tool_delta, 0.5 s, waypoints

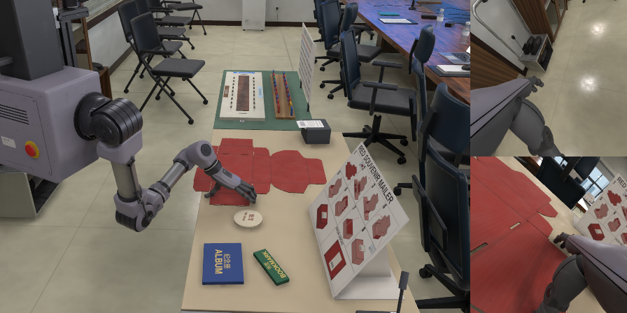R -8 891 1322, -1 100 -5, 100 1 -5, 96, tips 15 -38 106, 29 133 104, 5 134 105, -19 133 101, -45 125 81. L -741 791 1796, 36 90 -25, 66 -43 -61, 96, tips 15 38 107, 29 -132 105, 5 -133 106, -19 -133 102, -45 -124 83. Base. Camera 1664, 1 47 88, 100 -1 0

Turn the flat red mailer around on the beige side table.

R499499497500500500500t500508507i499489510m500489510r501489510l501495506 L500500500t500500500i500500500m500500500r500500500l500500500 B500500500
